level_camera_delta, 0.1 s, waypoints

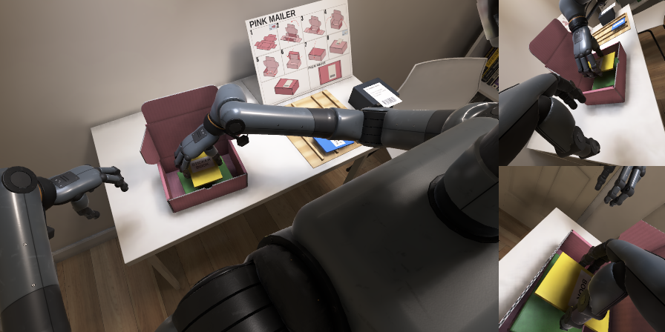R -139 638 458, -2 100 2, -93 -1 -37, 77, tips 17 -5 124, 27 88 125, 6 88 125, -16 89 121. L -331 565 314, 7 99 13, -53 15 -83, 65, tips 16 -6 123, 27 -88 125, 6 -88 124, -13 -40 66. Base. Camera 1501, 0 81 59, 100 0 0

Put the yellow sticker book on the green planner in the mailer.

R498531501500500500486t500515503i499490500m500495500r500498500 L501499501500500500499t500500500i500500500m500500500r500500499 B500500500
